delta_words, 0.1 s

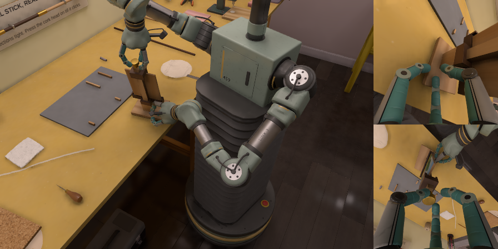R -174 595 891, -8 99 13, -36 9 -93, 30, tips 0 -22 145, 18 10 147, -24 14 148. L -136 880 926, -62 57 54, -43 -82 37, 24, tips 0 20 147, 17 -11 147, -17 -10 147. Base. Camera 921, 0 71 70, 100 0 0

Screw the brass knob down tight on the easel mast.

R right 1 up 1 near 1 ccw 4 open 1t500500500i503502500m502500499 L right 2 down 5 away 1 tipaway 0 open 12t500500500i500500500m491483503 B500500500
